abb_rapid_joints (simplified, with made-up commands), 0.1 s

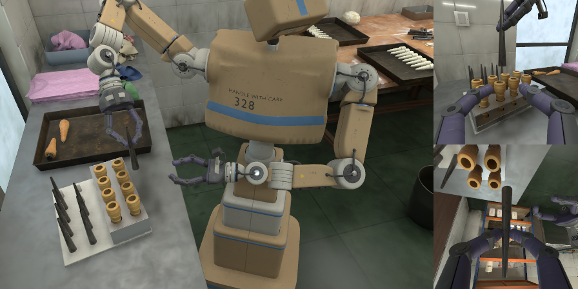R joints 9 131 -8 124 -15 28 21, 398 -334 297, 51 46 -72, -67 75 0, 8, tips 0 -12 146, 0 12 146. L joints 49 3 -70 89 -13 -3 139, 374 -217 194, 17 -99 -1, -98 -17 3, 38, tips 0 27 146, 0 -27 146. Torso joints 494. Base. Camera 1025 70 863, -75 -19 -63, -24 97 0
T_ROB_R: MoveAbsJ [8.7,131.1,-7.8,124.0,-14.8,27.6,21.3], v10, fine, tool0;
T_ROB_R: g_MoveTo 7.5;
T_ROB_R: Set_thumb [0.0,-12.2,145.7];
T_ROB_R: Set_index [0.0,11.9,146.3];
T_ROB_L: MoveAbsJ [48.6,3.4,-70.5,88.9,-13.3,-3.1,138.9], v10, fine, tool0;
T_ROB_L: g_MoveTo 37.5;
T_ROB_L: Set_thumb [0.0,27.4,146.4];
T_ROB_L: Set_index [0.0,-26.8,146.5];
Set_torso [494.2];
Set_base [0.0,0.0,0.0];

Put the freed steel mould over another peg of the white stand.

T_ROB_R: MoveAbsJ [11.3,130.5,-14.5,119.9,-16.3,25.9,20.4], v300, fine, tool0;
T_ROB_R: g_MoveTo 0.0;
T_ROB_R: Set_thumb [0.0,-6.6,143.6];
T_ROB_R: Set_index [0.0,4.0,143.2];
T_ROB_L: MoveAbsJ [48.1,4.9,-70.1,90.7,-13.6,-3.0,139.0], v100, fine, tool0;
T_ROB_L: g_MoveTo 37.3;
T_ROB_L: Set_thumb [0.0,27.3,146.4];
T_ROB_L: Set_index [0.0,-26.9,146.4];
Set_base [0.1,0.1,0.0];
